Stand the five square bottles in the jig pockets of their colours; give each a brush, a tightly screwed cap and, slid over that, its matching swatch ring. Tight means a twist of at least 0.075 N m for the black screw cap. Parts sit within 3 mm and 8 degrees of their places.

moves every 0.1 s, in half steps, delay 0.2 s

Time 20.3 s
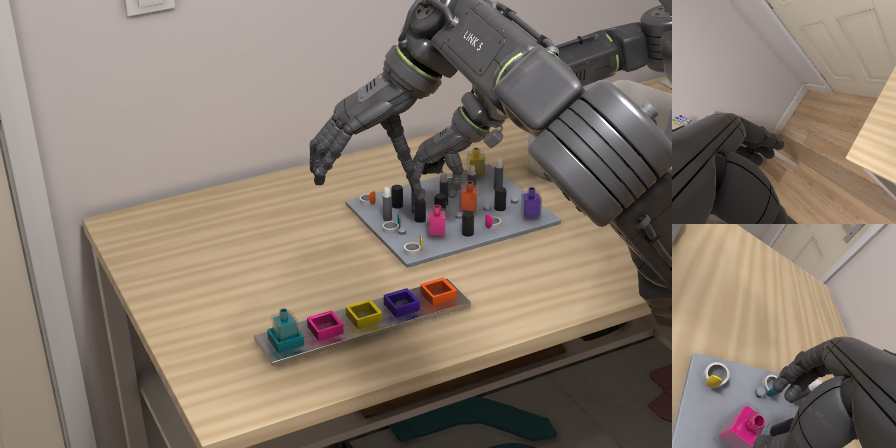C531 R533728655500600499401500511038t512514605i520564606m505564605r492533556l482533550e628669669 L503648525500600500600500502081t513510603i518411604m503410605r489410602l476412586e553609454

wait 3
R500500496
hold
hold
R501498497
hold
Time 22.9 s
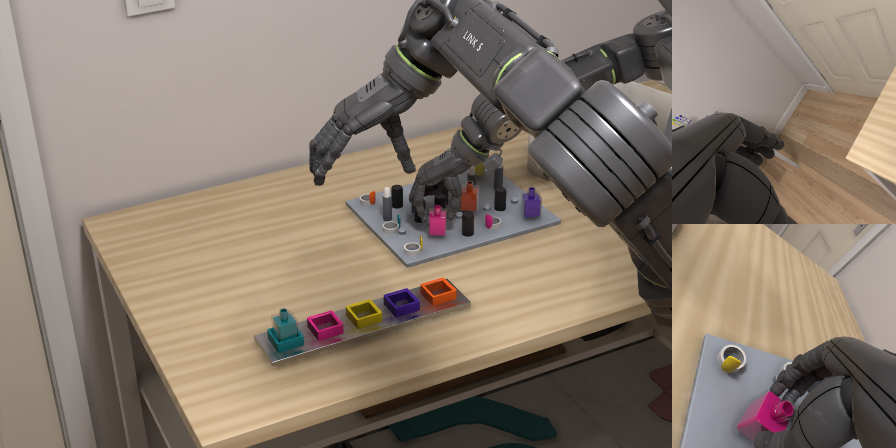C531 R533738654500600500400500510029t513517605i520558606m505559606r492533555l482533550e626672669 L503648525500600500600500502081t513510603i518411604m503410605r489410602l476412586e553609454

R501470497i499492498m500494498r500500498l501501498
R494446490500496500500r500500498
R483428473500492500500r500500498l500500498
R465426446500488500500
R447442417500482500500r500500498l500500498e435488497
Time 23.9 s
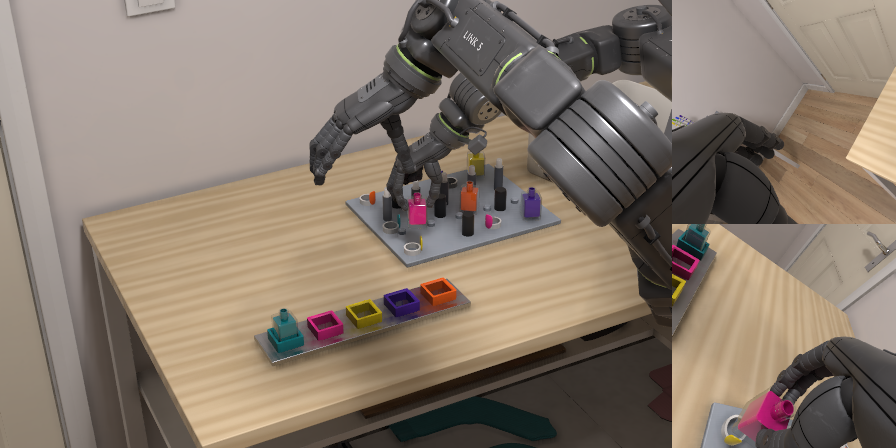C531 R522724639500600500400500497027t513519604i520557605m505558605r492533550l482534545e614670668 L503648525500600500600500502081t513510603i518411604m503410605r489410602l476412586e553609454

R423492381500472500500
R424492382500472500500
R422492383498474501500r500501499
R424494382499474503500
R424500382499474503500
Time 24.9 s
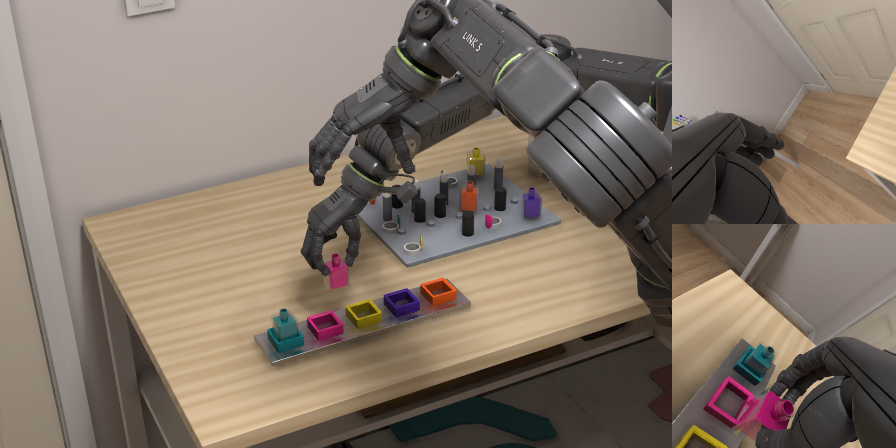C531 R490724593501600500408501461027t513519604i520557605m505558605r492535547l482535543e572673646 L503648525500600500600500502081t513510603i518411604m503410605r489410602l476412586e553609454

hold
hold
hold
hold
hold
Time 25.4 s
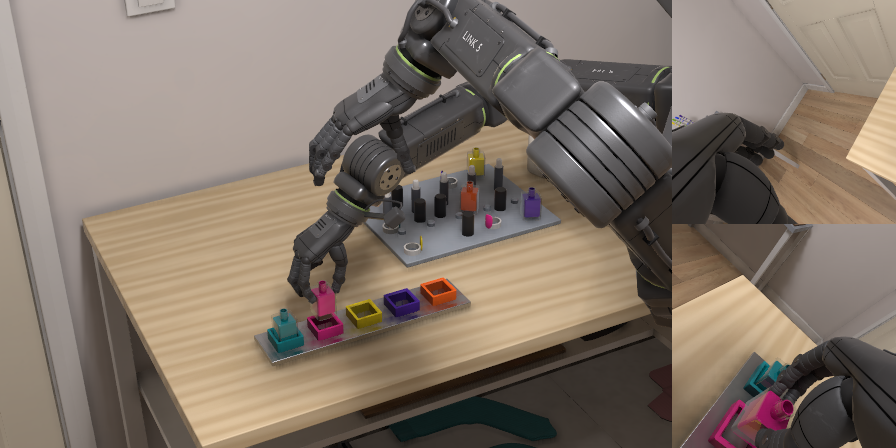C531 R486730588500600500409500458027t513519604i520558605m505558605r491536547l482535543e568676641 L503648525500600500600500502081t513510603i518411604m503410605r489410602l476412586e553609454

hold
hold
R504498502
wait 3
R504506502
R504512502500502500500
R504518502
R503522501
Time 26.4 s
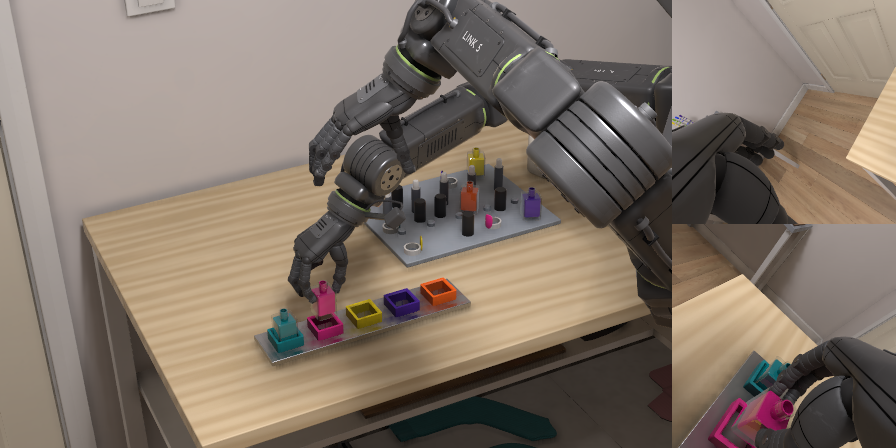C531 R486731588500600500409500458027t513519604i520558605m505558605r491536547l482535543e568676641 L503648525500600500600500502081t513510603i518411604m503410605r489410602l476412586e553609454

R503522501
R502522499
R502522499
R502522499
R503516501
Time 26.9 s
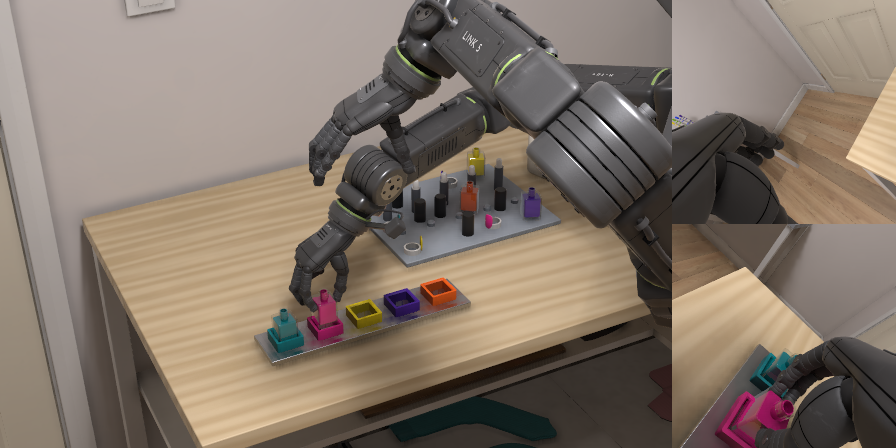C531 R486735588500600500409500458027t513519604i520558605m505558605r491536547l482535543e568678641 L503648525500600500600500502081t513510603i518411604m503410605r489410602l476412586e553609454

R503508501
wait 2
Rt500506499i500496499m500498499
R503500501t500499500i500499500m500499500
R503498501i500501500m500501500
Rt500499500i500502500m500502500
R503492501t500498500i500503500m500503500
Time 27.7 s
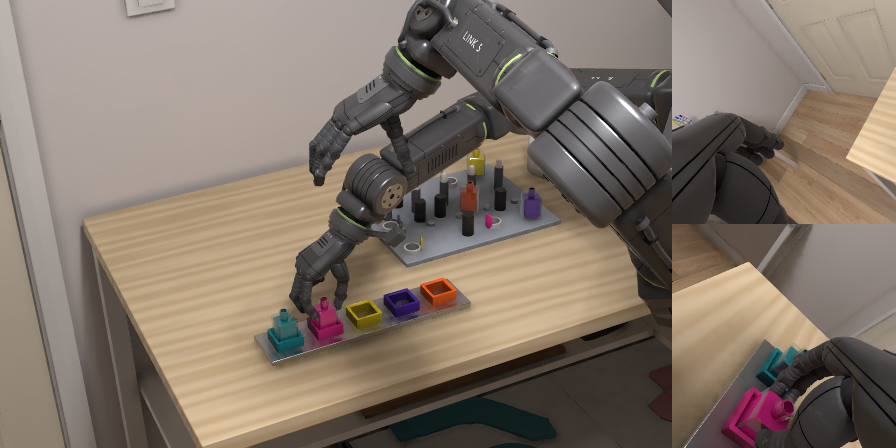C531 R486738588500600500409500458028t513517604i520558606m505558605r491536547l482535543e568680640 L503648525500600500600500502081t513510603i518411604m503410605r489410602l476412586e553609454

R503484501t500497500i500503500m500503500
R502466499t500496500i500504500m500504500
R505452504t500498500i500504500r500499503l500499502
R519444531500502500500l500499504
R536444563500506500500r501497504l501498505
R554456593500508500500r500499505l500500502e564468571
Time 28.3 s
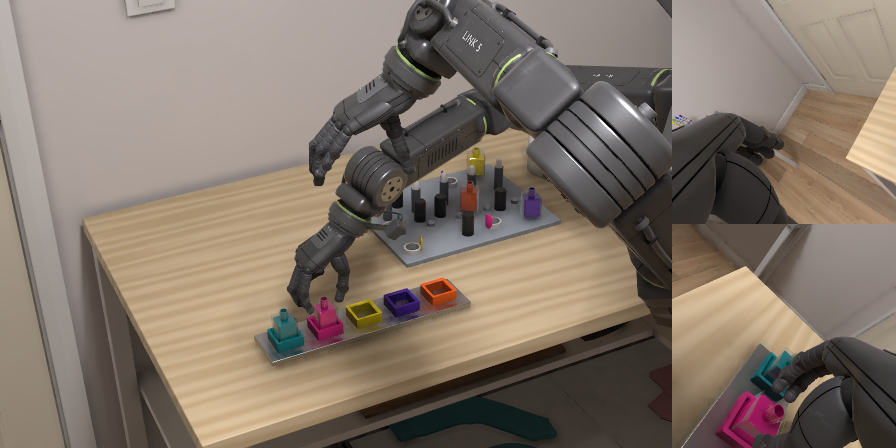C531 R486734588500600500409500458037t513514604i520563606m505563605r491535548l482534543e568678641 L503648525500600500600500502081t513510603i518411604m503410605r489410602l476412586e553609454

R566472612500510500500l501499502
R571484621500512500500
R573492624499512498500r500500502l501499502
R573496624499512498500
R571498625499512498500
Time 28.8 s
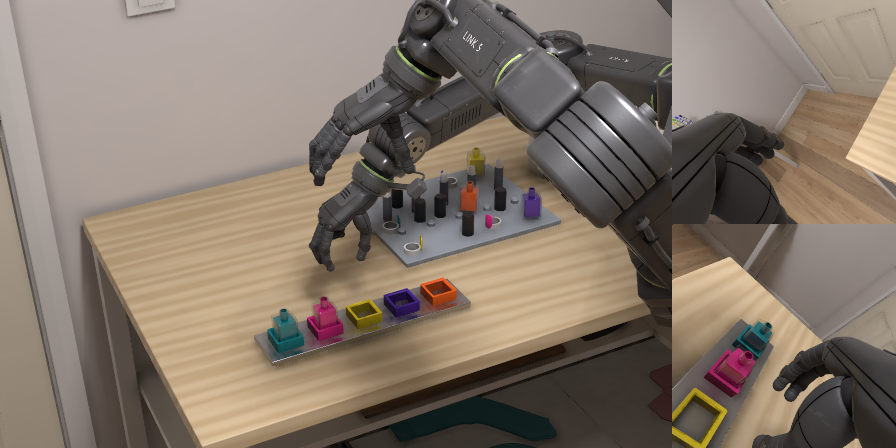C531 R496726605499600500407499463038t513514604i520565606m505564605r491534554l482533548e581673654 L503648525500600500600500502081t513510603i518411604m503410605r489410602l476412586e553609454

R571498625500512500500l500500501
R571496625502512499500e599484540
R573494624502512499500l500501501
R573494624502512499500m500501500
R572494622500512500500
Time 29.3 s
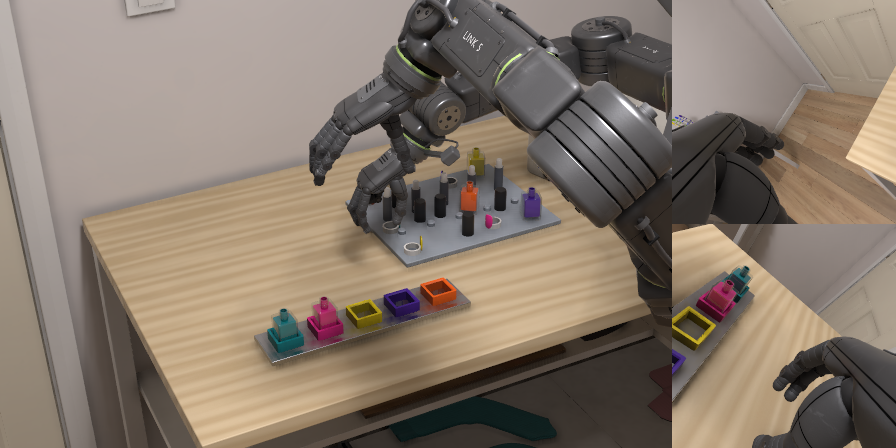C531 R511725630499600500404499471038t513514604i520565606m505564605r491533555l482532550e602672665 L503648525500600500600500502081t513510603i518411604m503410605r489410602l476412586e553609454

R570496623500512500500
R571496625500512500500
R571496625501512497500
R573496624502512499500
R572494622502512499500e563488499
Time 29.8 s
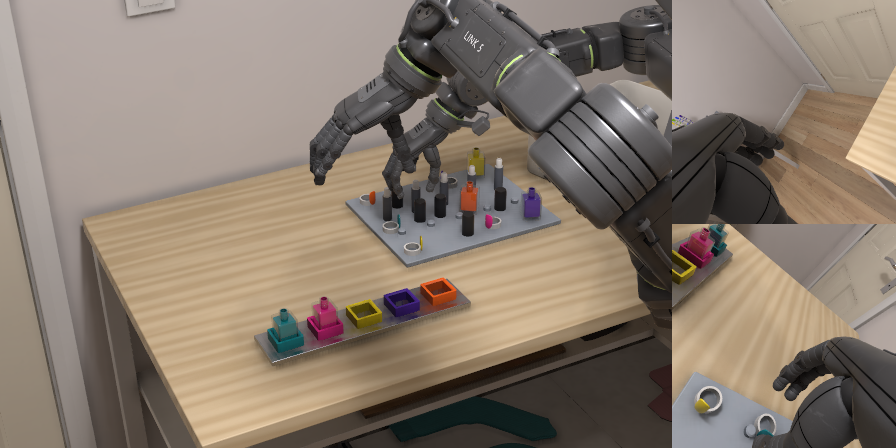C531 R525725655499600500402499480039t513514604i520565606m505565605r491533555l482533550e621670669 L503648525500600500600500502081t513510603i518411604m503410605r489410602l476412586e553610454

R572496622500512500500e553488498
R570496623500512500500
R570498623500512500500
R569500622502512499500
R567506614502512499500
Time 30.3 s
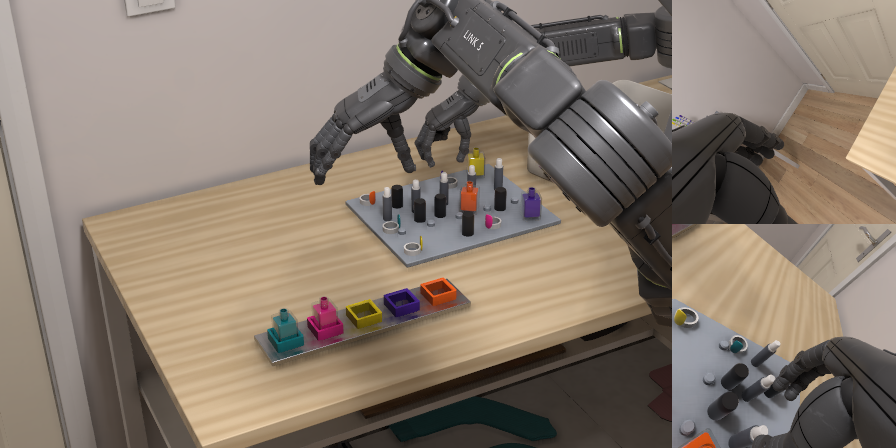C531 R540724681500600500401499488039t513514604i520565606m505565605r491533555l482533550e634668669 L503648525500600500600500502081t513510603i518411604m503410605r489410602l476412586e553609454

R562512603502512499500
R548516579
R532518553500506500500
R518514529
hold
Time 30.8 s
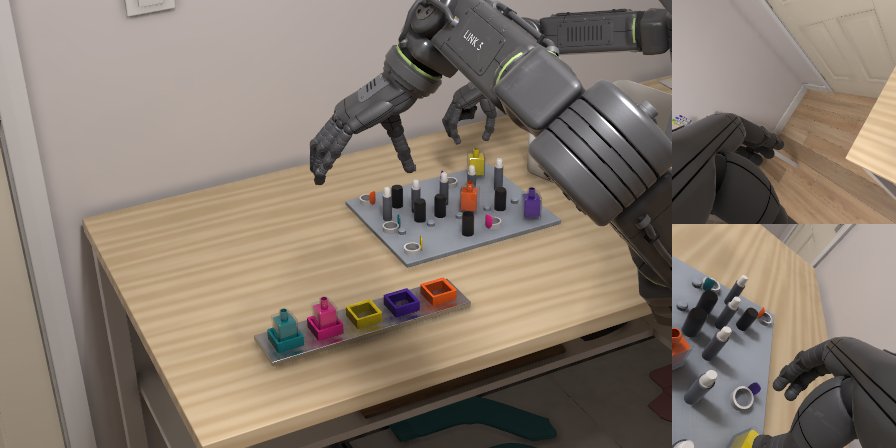C531 R553726703500600500400500496039t513514604i520565606m505565605r491533555l482533550e638668668 L503648525500600500600500502081t513510603i518411604m503410605r489410602l476412586e553609454

hold
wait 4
R500496496
R499496494
hold
hold
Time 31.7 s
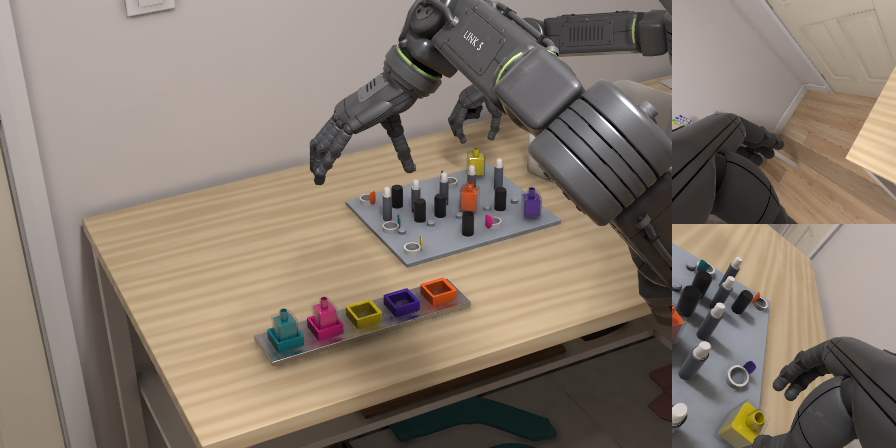C531 R555728707500600500400500497039t513514604i520565606m505565605r491533555l482533550e637669669 L503648525500600500600500502081t513510603i518411604m503410605r489410602l476412586e553609454

hold
R502510496500502500500
R502520496
R502534496
R501540497
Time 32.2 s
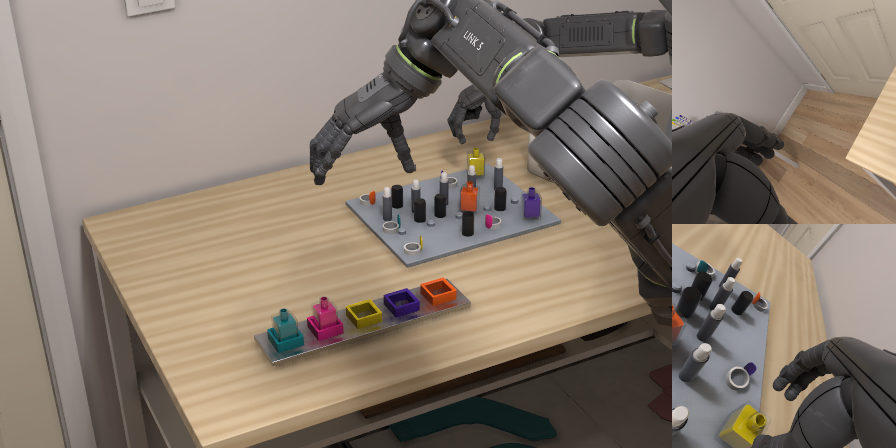C531 R554728707500600499400500497039t513514604i520565606m505565605r491533555l482533550e637669668 L503648525500600500600500502081t513510603i518411604m503410605r489410602l476412586e553609454

R501540497
R502534499503502501500
R501524497
R501516497t500503500i500497500m500498500
R502508496500500500500t500505500i500494500m500496500
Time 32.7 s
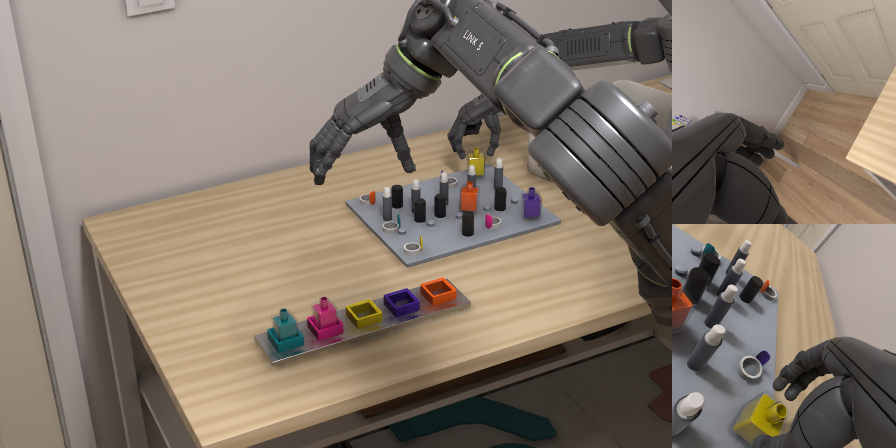C531 R555736706500600500400500498039t513514604i520565606m505565605r491533555l482533550e636671669 L503648526500600500600500502081t513510603i518411604m503410605r489410602l476412586e553609454

R501504497m500496500
Rt500504500i500494500m500496500
R501500497t500504500i500494500m500496500
Rt500499500i500499500m500496500
Rm500496500
